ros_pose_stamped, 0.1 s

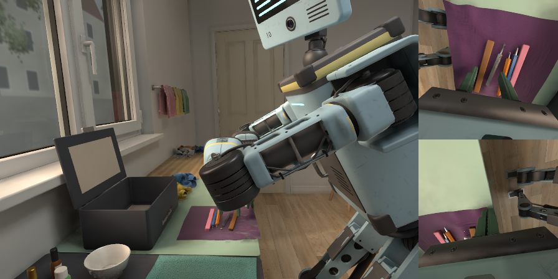R 313 -100 17, 0 0 -100, -100 -1 0, 2. L 383 3 36, -1 0 -100, 100 -8 -1, 47. Base. Camera 332 792 389, 13 -98 -14, -99 -13 -5
right_pose: {position: {x: 0.3130, y: -0.1002, z: 0.0167}, orientation: {x: 0.709, y: -0.705, z: 0.002, w: 0.001}}
right_gripper: {position: 0.0017}
left_pose: {position: {x: 0.3826, y: 0.0031, z: 0.0364}, orientation: {x: -0.733, y: -0.680, z: 0.002, w: 0.004}}
left_gripper: {position: 0.0471}
base: {forward: 0.0000, left: 0.0000, turn_left: 0.000}

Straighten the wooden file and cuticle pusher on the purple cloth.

right_gripper: {position: 0.0000}
left_pose: {position: {x: 0.3798, y: 0.0009, z: 0.0284}, orientation: {x: -0.757, y: -0.654, z: 0.002, w: 0.004}}
